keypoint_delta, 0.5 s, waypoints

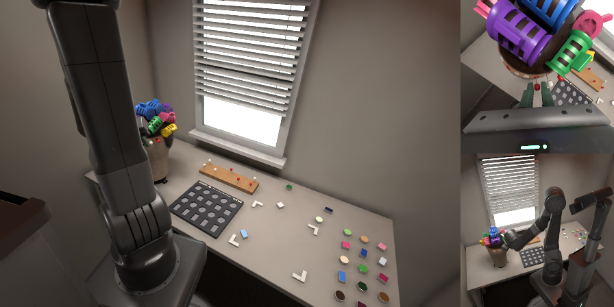R -285 425 664, 13 85 50, 95 -24 17, 15. Base. Camera 672, 4 56 83, 100 -6 0

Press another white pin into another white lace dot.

R501487482494503496517495501 B500500500
